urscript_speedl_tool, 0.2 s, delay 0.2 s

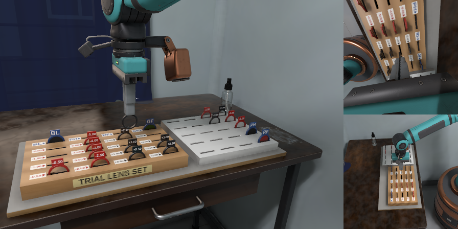R -88 206 574, 0 100 0, -41 0 91, 2. Camera 338, 2 35 94, 100 -4 0

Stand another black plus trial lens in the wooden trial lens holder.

speedl(in_tool([-0.002, -0.005, 0.001, 0.00, 0.00, 0.00]), a=5)
rq_move(255)
